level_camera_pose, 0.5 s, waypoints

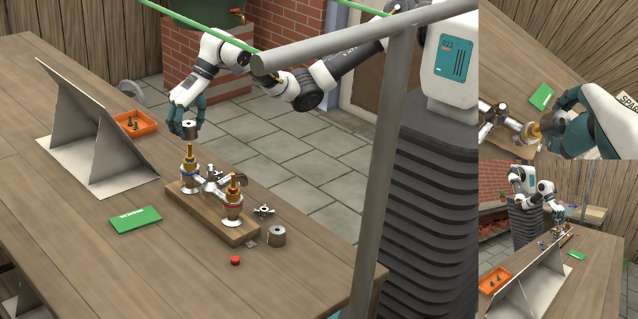R -111 735 1387, 0 100 0, -78 1 -63, 39, tips 14 20 124, 24 74 126, 6 75 125, -10 43 56, -22 42 51. Base. Camera 949, 1 51 86, 100 -2 0
R472684597500600500422501437039t500500500i500500500m500500500r500500500l500500500 B500500500

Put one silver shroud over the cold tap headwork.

R473693596500600500422500437024t501515497i499492499m500492498l501500500
